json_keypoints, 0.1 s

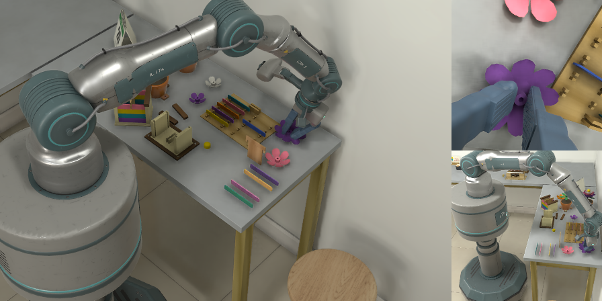R 680 15 660, -13 30 -95, -39 86 32, 13. Camera -303 -1030 2058, 41 56 -72, 82 -57 3
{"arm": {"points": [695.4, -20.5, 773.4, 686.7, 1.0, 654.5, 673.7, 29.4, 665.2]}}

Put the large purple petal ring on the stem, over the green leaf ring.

{"arm": {"points": [695.3, -20.5, 781.6, 686.3, 2.2, 663.1, 674.0, 29.2, 673.3]}}
